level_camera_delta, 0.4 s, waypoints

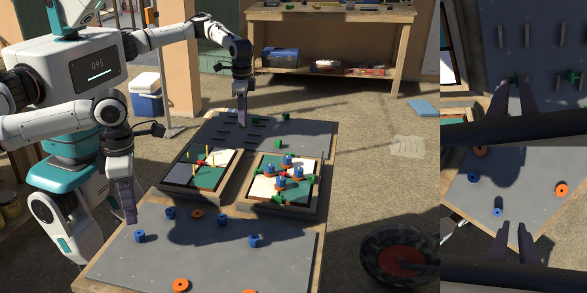R -221 534 670, -1 100 0, 19 0 -98, 18. L 55 582 1231, 0 100 0, 21 0 98, 18. Camera 659, -2 48 88, 100 4 0

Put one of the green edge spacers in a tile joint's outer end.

R501499500500500500500 L421498419500508501482
